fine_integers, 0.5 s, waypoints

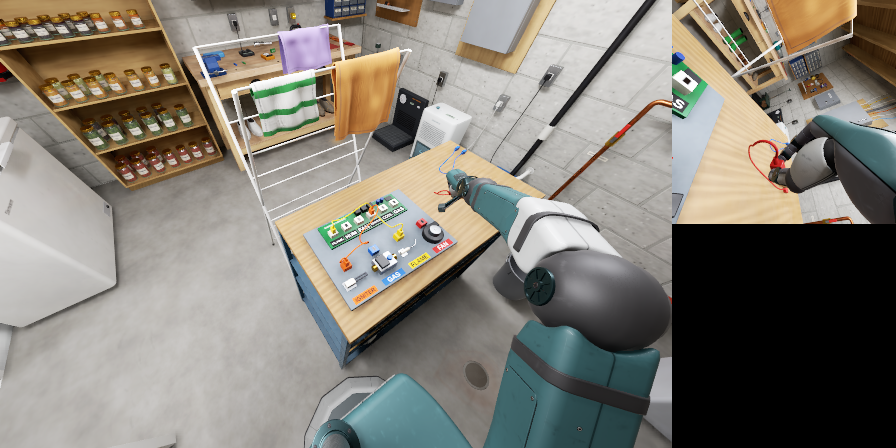R 619 501 143, 46 6 -89, 43 86 28, 1, tips 15 35 124, 16 58 126, 7 45 63. Base. Head 58 52. Camera -21 237 684, 33 52 -79, 85 -53 0
61935,50125,14318,6992,25954,2505,86,1542,3546,12444,1615,5780,12590,661,4485,6258,0,0,0,10127,9076

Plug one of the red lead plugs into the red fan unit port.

58896,50069,14354,12510,26891,5562,10,1791,5156,11919,1869,4182,11983,658,4484,6244,0,0,3,10103,9070
